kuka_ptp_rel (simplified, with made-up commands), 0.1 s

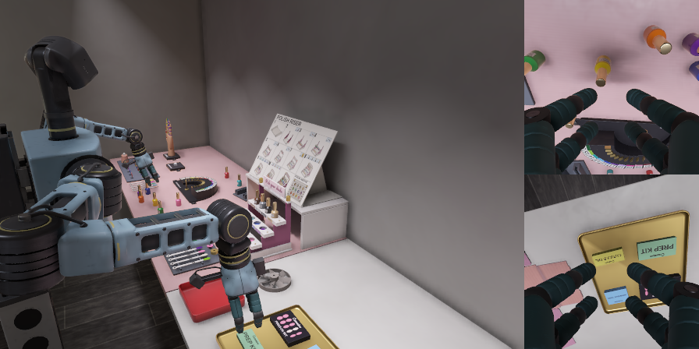R joints 82 126 -88 127 -92 77 112, 264 -504 940, 12 -4 -99, 34 94 0, 28, tips 19 -22 131, 19 22 131, -19 22 131, -19 -22 131. L joints 28 97 -48 91 -80 55 80, 422 557 881, 26 -3 -97, 6 100 -1, 26, tips 18 21 131, 19 -21 131, -19 -21 131, -19 21 131. Torso joints 683. Base. Camera -46 -1023 1458, 53 78 -33, 82 -57 -1

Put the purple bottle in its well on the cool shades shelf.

L: PTP_REL {A1 -0.12, A2 -1.21, A3 -0.85, A4 -5.81, A5 3.33, A6 0.78, A7 -7.08}
L: GRIP(26.0)
